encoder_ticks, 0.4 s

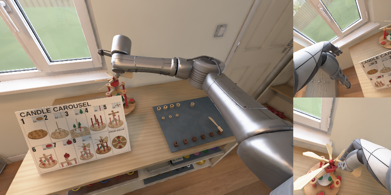R joints 85 29 -69 90 49 -78 93, 759 58 1047, 9 23 -97, 99 -15 5, 0, tips 17 40 134, 17 59 136, 7 48 68, -11 47 60. L joints 63 123 -37 130 100 -71 51, 455 482 1227, 0 -1 -100, -97 -26 0, 104, tips 9 10 133, 25 -112 135, 6 -113 135, -11 -113 131. Torso joints 680. Base. Camera 138 -11 1387, 74 -12 -66, -16 -99 0
3011,2382,1263,3069,2603,1162,3102,0,17,40,134,17,59,136,7,48,68,-11,47,60,2764,3446,1621,3522,3181,1238,2634,104,9,10,133,25,-112,135,6,-113,135,-11,-113,131,680,0,0,2048

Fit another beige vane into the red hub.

3018,2372,1263,3051,2621,1152,3093,0,17,53,129,19,45,130,7,48,68,-11,47,60,2763,3446,1621,3522,3181,1238,2633,104,9,10,133,25,-112,135,6,-113,135,-11,-113,131,680,0,0,2048
